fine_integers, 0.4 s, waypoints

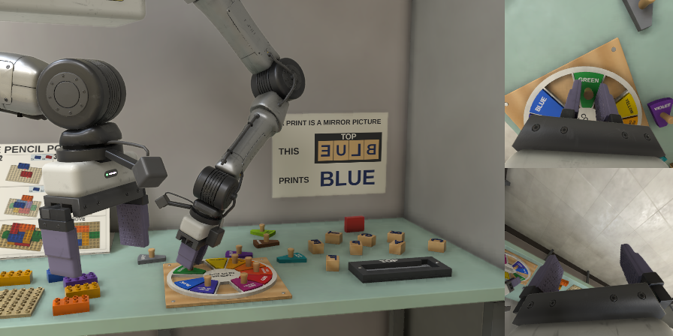R 550 -104 233, 2 6 -100, 45 -89 -5, 94. L 111 220 44, -33 -20 -92, -52 85 0, 26. Base. Camera 1134 -282 413, -83 54 -15, 54 84 -1
55027,-10432,23334,-30010,-7196,-532,9400,11066,21974,4422,7464,-26549,1559,2576,0,0,0

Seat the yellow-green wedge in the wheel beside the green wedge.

55030,-10415,23338,-30009,-7196,-533,9400,9001,25550,7575,6877,-26705,1427,3976,-3,2,-2
